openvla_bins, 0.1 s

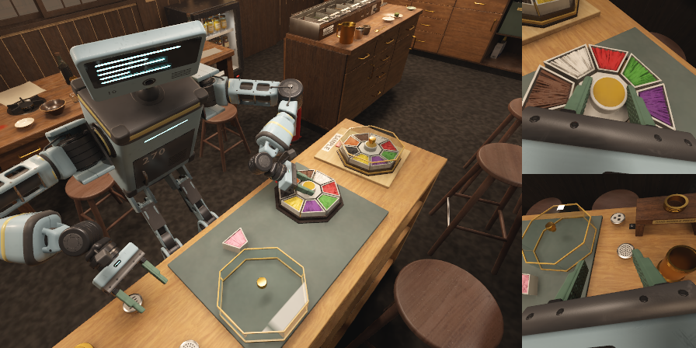R -262 286 717, 74 66 10, -47 62 -63, 68. L 178 46 1096, 87 39 30, -5 68 -73, 51. Base. Camera 855, -4 -73 -68

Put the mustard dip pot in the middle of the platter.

128 128 128 128 128 128 159 128 128 128 128 128 128 149 128 128 128
